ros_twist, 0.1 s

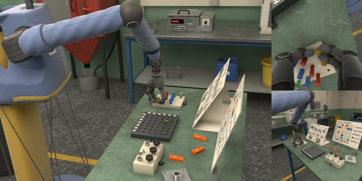R 699 142 20, 0 0 -100, -75 66 0, 9, tips 0 -17 158, 15 15 160, -15 15 160. Base. Camera 871 -1678 945, -15 90 -42, 99 14 -6

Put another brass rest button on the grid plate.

twist: {linear: {x: 0.000, y: 0.000, z: 0.000}, angular: {x: 0.00, y: 0.00, z: 0.00}}
gripper: {position: 0.000}
thumb: {thumb_x: 0.000, thumb_y: 0.000, thumb_z: 0.000}
index: {index_x: 0.000, index_y: 0.000, index_z: 0.000}
middle: {middle_x: 0.000, middle_y: -0.019, middle_z: -0.008}
cmd_vel: {linear: {x: 0.000, y: 0.000}, angular: {z: 0.00}}
